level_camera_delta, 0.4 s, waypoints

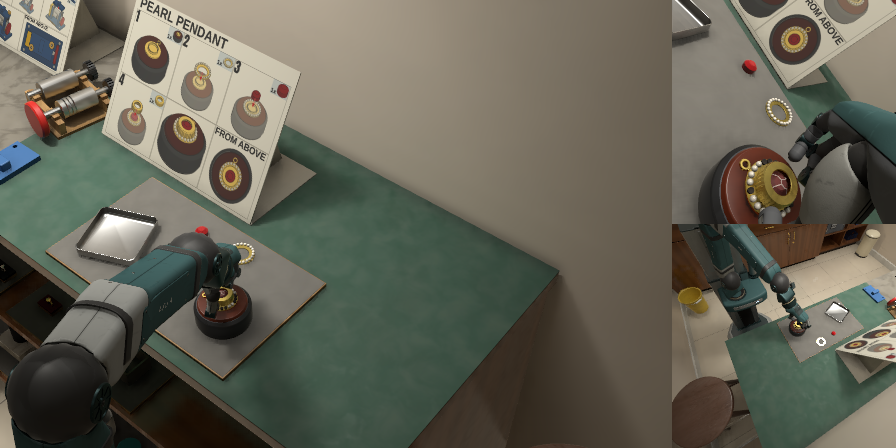R -170 1099 948, 0 100 0, 26 0 97, 31, tips 16 15 108, 16 79 108, 6 44 74. Camera 1164, 1 70 71, 100 -1 0

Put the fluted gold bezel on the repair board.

R501504500500500500498t500502500i500498500m500500500
